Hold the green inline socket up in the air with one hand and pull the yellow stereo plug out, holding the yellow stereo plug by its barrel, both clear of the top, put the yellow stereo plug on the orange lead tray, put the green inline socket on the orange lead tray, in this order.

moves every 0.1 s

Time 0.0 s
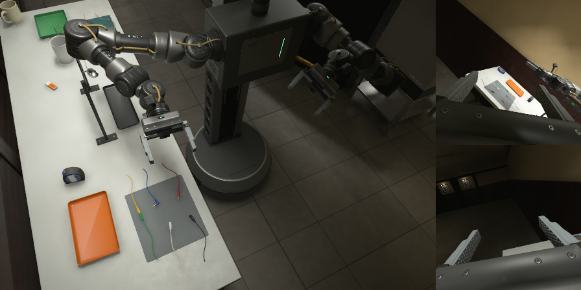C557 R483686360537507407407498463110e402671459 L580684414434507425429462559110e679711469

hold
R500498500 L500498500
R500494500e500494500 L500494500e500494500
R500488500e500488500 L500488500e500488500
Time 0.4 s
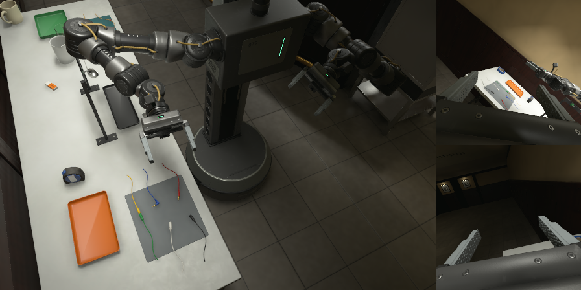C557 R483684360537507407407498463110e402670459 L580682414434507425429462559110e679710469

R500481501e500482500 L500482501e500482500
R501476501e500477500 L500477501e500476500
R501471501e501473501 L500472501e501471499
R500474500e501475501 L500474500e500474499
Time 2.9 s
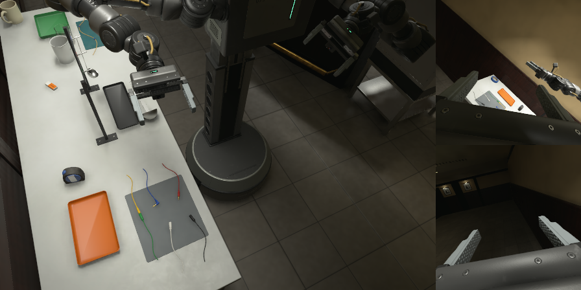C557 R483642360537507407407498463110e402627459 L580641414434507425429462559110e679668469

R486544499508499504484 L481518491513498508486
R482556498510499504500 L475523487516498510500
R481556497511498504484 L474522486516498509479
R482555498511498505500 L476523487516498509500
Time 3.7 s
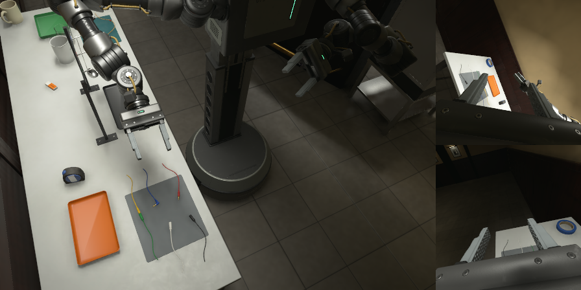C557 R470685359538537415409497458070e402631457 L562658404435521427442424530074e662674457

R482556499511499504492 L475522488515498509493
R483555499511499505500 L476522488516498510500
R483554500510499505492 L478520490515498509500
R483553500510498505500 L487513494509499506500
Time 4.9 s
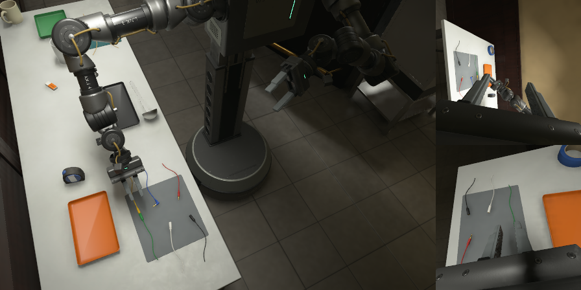C557 R447754358531576443413499451022e409651433 L550669398433528432455411508067e651681453

R483551501510499505500
R489532501507500503500
R496512501
hold
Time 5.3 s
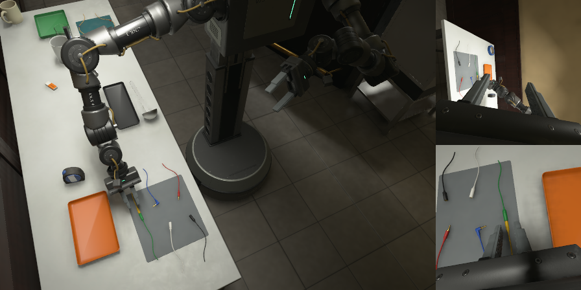C557 R442768358529582451413501450022e412659428 L550669398433528432455411508067e651681453

hold
hold
hold
R505516496
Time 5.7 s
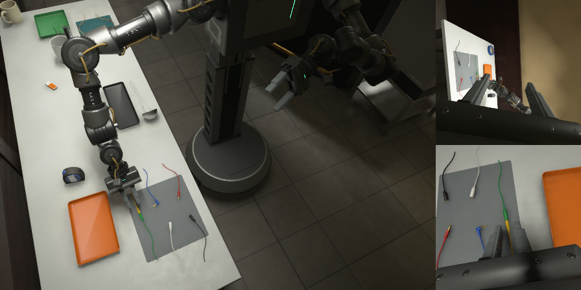C557 R443768358528583451413500450022e412659428 L550669398433528432455411508067e651681453

R510530494
R509528496
R503515498e507509493
R500506500
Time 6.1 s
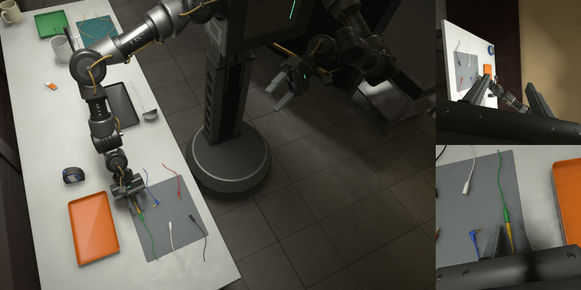C557 R445778356528583451413500450022e416667424 L550669398433528432455411508067e651681453

R501502500499500500500
hold
hold
hold
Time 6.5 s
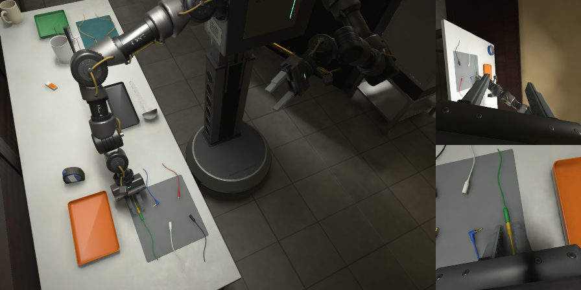C557 R446778356528582451413500450022e417667423 L550669398433528432455411508067e651681453

R500501500500500500478
hold
hold
hold
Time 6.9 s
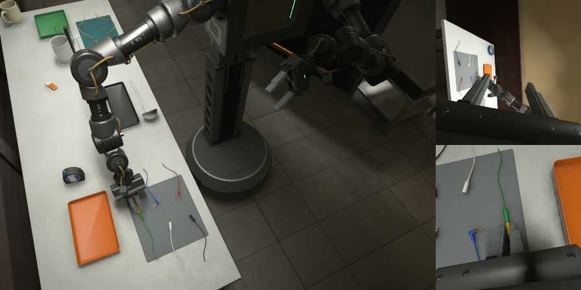C557 R446778357529582451413500450007e417667423 L550669398433528432455411508067e651681453

hold
hold
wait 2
R502479501502502499500 L491508495505499503495
R506456503504504498500 L483516490509499505490
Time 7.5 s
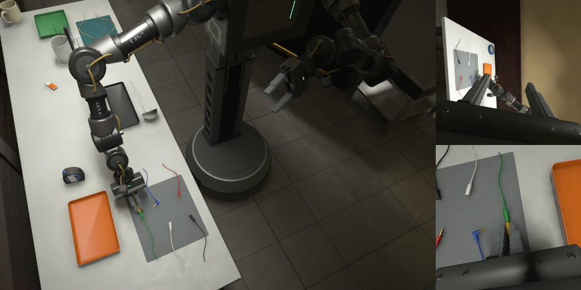C557 R446776357528582451413501451007e416665424 L549670398433529432456410506067e650682453

R510443505506504496500 L478520489511499506500
R515446508506504495500 L479518491510499507495
R520450510509506494500 L479519490510498507500
R525453512512509492500 L479520489510498507495
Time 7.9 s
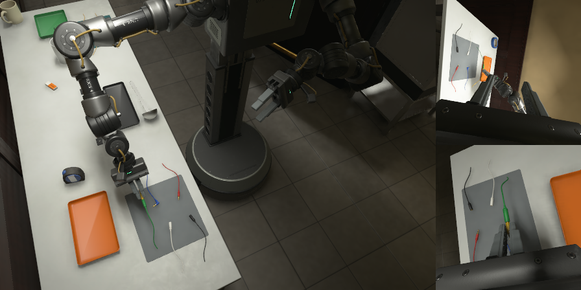C557 R453751360530585458409512460007e410652431 L539679392431532436466406489047e641688452

R529457514514510491500 L479520489510499506500
R532459516514511490500 L479520489511499507495
R534460517514511490500 L479519489510498507500
R535460517514511490500 L479519490510498507495
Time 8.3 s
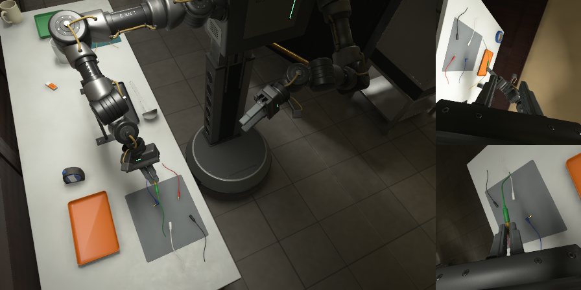C557 R465735367536588469407531479007e408647434 L530687387428535439476406475037e632694452

R534460517514510491500 L479518490510499506500
R535460517514510490500 L479519489511499506495
R535460516514511490500 L478518489510498507500
R535460516515511490500 L477517490510498507495
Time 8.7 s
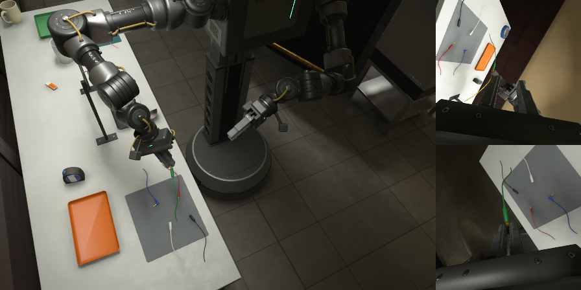C557 R479718374544588480411545501007e408646434 L521695383426536444486409460027e623697451

R535459517515510491500 L476514492510499506500
R535459517514510490500 L475511492511499506495
R535459516514511490500 L474510492510498507500
R533461516513510491500 L474509492510498506500e476495497
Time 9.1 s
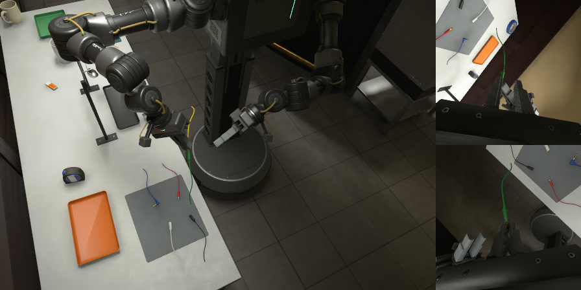C557 R493702381553584490419554524007e410646430 L510700379423537448495415447022e612698451

R522475511509506494500 L483505496506499504500e486494497
Le496496498
hold
R501499500 L501500500
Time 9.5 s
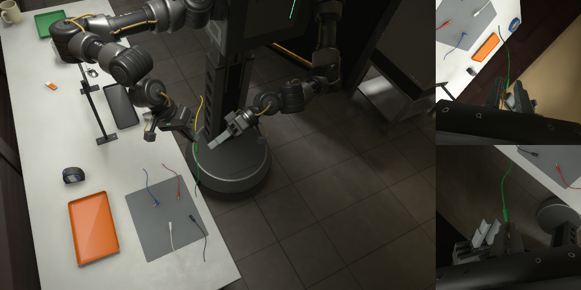C557 R497698382556583492422555529007e411647428 L507701378423537449497417444022e608696450

hold
hold
hold
hold
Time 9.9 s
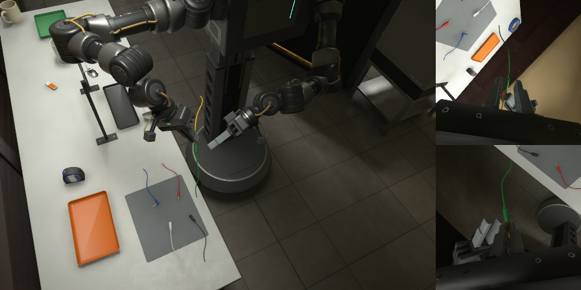C557 R497698382556583492422555529007e411647428 L507701378423537449497417444022e608696450

hold
hold
Le508491494
Le514482490
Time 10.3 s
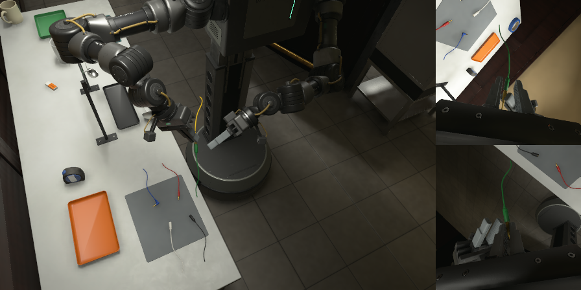C557 R497698382556583492422555529007e411647428 L507701378423537449497417444022e609695449

Le515479489
L499500500e510478489
L488503497501500500500e496480491
L478506492501499500500e479486494
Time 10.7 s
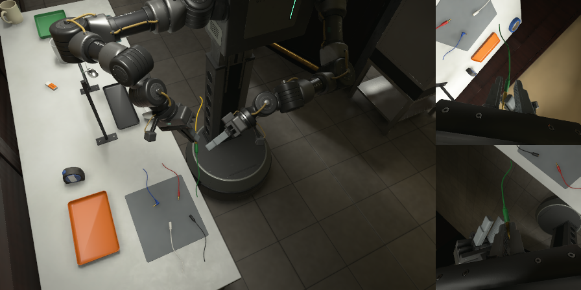C557 R497697382556583492422555529007e411647428 L504702377423538449497417444022e613686445

L477506493
L484504496
L492502498
Le497495498
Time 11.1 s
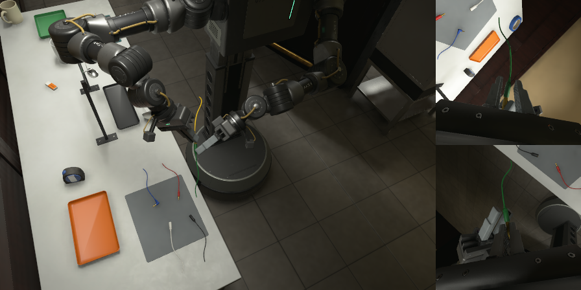C557 R497698382556583492422555529007e411647428 L498703375423538448498418443022e605684444

L501500500
hold
hold
L499500500500500500478
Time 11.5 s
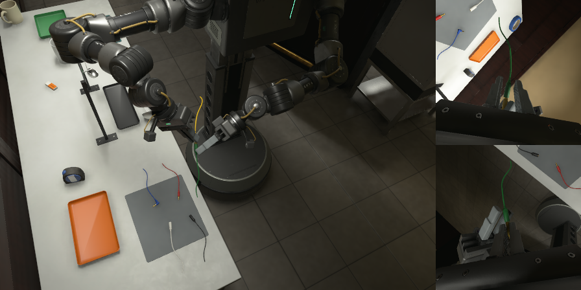C557 R497698382556583492422555529007e411647428 L498703375423538448498418443022e605683444

hold
hold
hold
hold
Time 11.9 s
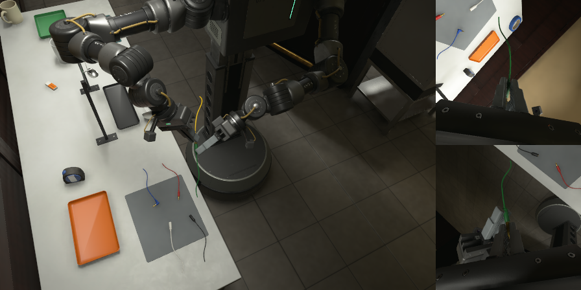C557 R497698382556583492422555529007e411647428 L498703375423538448498418443008e605683444

hold
R500499501
R500497503
R500495506
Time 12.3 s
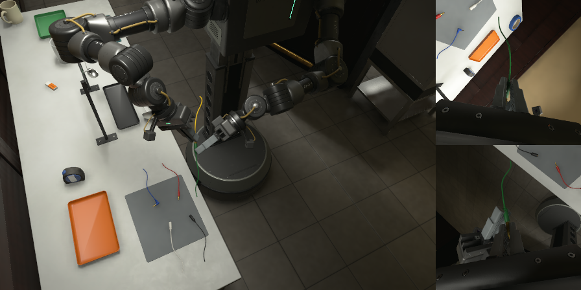C557 R497697383555583492422555530007e411646428 L498703375423537448498417444008e605683444

R500494509
R500493511
R500491513
R499490513
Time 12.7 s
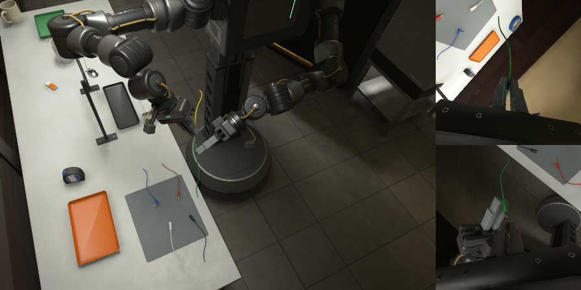C557 R496694387556583492422555529007e410645430 L498703375423538448498418443008e605683444

R499493510
hold
hold
hold
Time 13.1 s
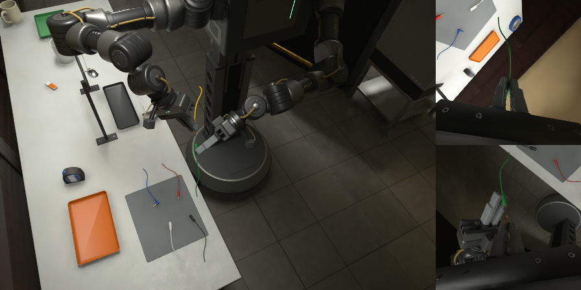C557 R496693389556583492422555529007e409645432 L498703375423538448498418443008e605683444

R485503489499500501500
R470507480497499502500
R461516475494496505500e496502506
R460525475492494508500
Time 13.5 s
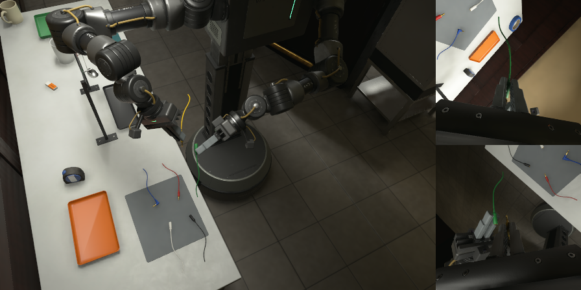C557 R484698381553584490419553523007e408644434 L498703375423538448498418443008e605683444

R460529473490494510500
R460531474490494510500
R462530475489493510500
R461531475489493510500
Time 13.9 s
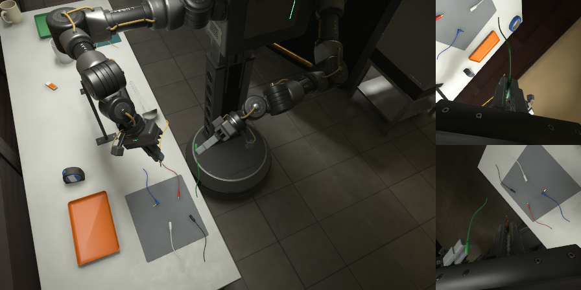C557 R470709371544588483412546510007e407645435 L498703375423538448498418443008e605683444

R460530474489494510500
R460530474489494510500
R461530474489493510500
R462530474490493509500
